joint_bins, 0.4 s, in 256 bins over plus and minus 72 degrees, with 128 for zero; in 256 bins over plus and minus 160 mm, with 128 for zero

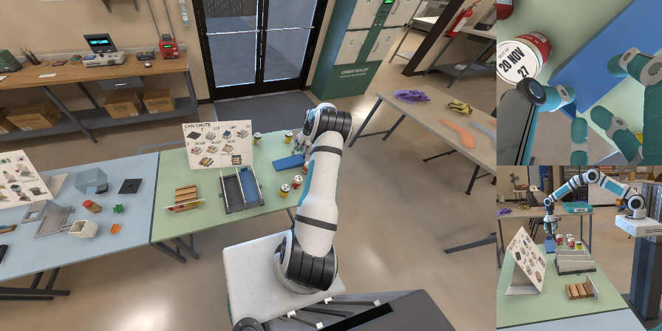R joints 31 55 70 0 56 -24, 635 -342 131, 0 0 -100, 99 -12 0, 24, tips 0 -20 147, 53 -17 147, 12 16 147, -12 17 147, -53 -17 147. Torso joints 718. Base. Camera 17 165 879, 61 -16 -77, -26 -97 0

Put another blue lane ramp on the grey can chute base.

129 131 122 128 131 82 39 128 128 128 128 128 128 128 128 128 128 128 128 128 128 128 128 128 128 128
